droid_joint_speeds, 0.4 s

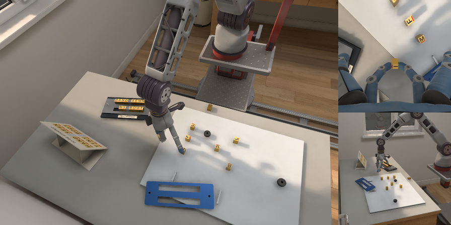R joints 11 38 97 0 45 -61, 864 -111 86, -1 0 -100, 64 77 -1, 126, tips 18 -98 131, 18 104 128, -18 15 149, -18 -14 149. Torso joints 386. Camera 1184 109 758, -50 -29 -82, -39 92 -8

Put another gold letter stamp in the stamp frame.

[0.17, 0.03, -0.05, -0.01, 0.02, 1.43, 0.00, 0.000, 0.000, 0.000, 0.000, 0.000, 0.000, 0.000, 0.000, 0.000, 0.000, 0.000, 0.000, 0.000]
